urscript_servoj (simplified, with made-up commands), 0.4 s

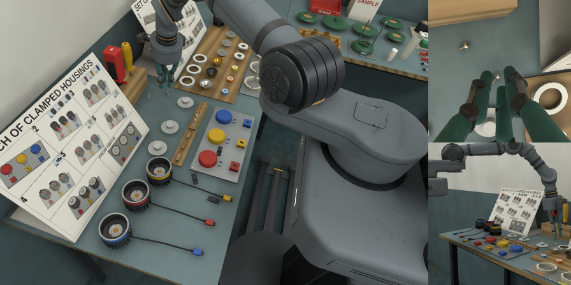R joints 10 30 74 66 -11 36 96, 602 -364 851, 11 -12 -99, 58 -80 16, 19. Torso joints 873. Base. Camera 272 370 1521, 10 -62 -78, -96 -28 10
servoj([0.1809, 0.5226, 1.2884, 1.1464, -0.1963, 0.6274, 1.6729])
rq_move(217)
set_torso([0.873])
set_base([0.000, 0.000, 0.0000])

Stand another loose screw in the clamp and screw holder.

servoj([0.1869, 0.5112, 1.3211, 1.1307, -0.2133, 0.6037, 1.6434])
